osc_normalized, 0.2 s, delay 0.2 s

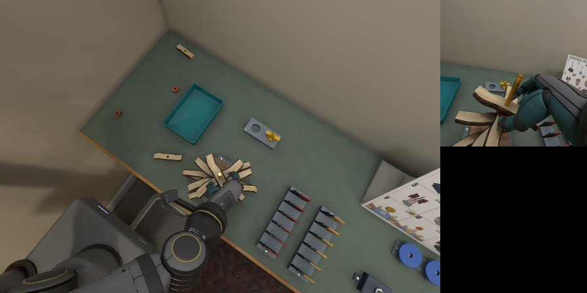R 446 -123 245, 21 37 -91, 87 -50 0, 25, tips 12 13 104, 13 65 106, 5 36 62. Base. Camera 417 -138 729, 19 13 -97, 57 -82 0

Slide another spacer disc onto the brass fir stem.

[-0.040, -0.063, 0.226, -0.001, -0.002, 0.014, 0.39, 0.000, 0.000, 0.000, 0.000, 0.000, 0.000, 0.000, 0.000, 0.000, 0.000, 0.000, 0.000]
